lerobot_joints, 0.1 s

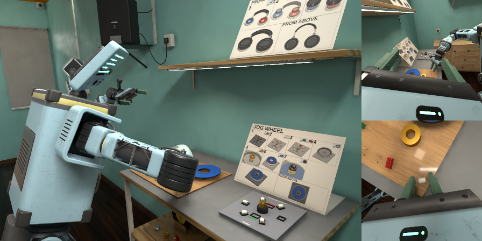R joints 82 74 -86 133 -125 50 27, 408 -247 31, 40 33 -85, 64 -76 0, 34. L joints 76 52 -27 126 114 -46 142, 408 103 419, 19 -98 -7, -92 -15 -36, 110. Torso joints 458. Base. Camera -220 -1069 538, 60 78 -19, 78 -62 -5
{"right_j1.pos": 82.0, "right_j2.pos": 73.7, "right_j3.pos": -85.7, "right_j4.pos": 132.6, "right_j5.pos": -125.3, "right_j6.pos": 50.0, "right_j7.pos": 26.8, "right_grip.pos": 31, "left_j1.pos": 75.7, "left_j2.pos": 51.8, "left_j3.pos": -26.7, "left_j4.pos": 126.4, "left_j5.pos": 114.5, "left_j6.pos": -45.8, "left_j7.pos": 142.4, "left_grip.pos": 100, "t1.pos": 457.5, "forward.pos": 0.0, "left.pos": 0.0, "turn_left.pos": 0.0}

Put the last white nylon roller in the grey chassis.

{"right_j1.pos": 82.0, "right_j2.pos": 73.7, "right_j3.pos": -85.7, "right_j4.pos": 132.6, "right_j5.pos": -125.3, "right_j6.pos": 50.0, "right_j7.pos": 26.8, "right_grip.pos": 0, "left_j1.pos": 75.7, "left_j2.pos": 51.8, "left_j3.pos": -26.7, "left_j4.pos": 126.4, "left_j5.pos": 114.5, "left_j6.pos": -45.8, "left_j7.pos": 142.4, "left_grip.pos": 100, "t1.pos": 457.5, "forward.pos": 0.0, "left.pos": -0.1, "turn_left.pos": 0.0}
